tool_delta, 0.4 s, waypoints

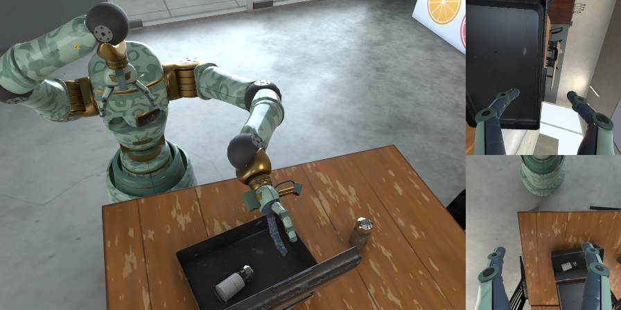R -204 474 587, 0 100 0, 95 0 32, 83, tips 0 -50 96, 0 49 97. L 83 528 321, 35 25 -90, 11 -97 -23, 54, tips 0 32 96, 0 -32 97. Camera 1509, 0 72 70, 100 0 0

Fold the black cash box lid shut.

R500500500 L505487559500500500490t500495500i500505500
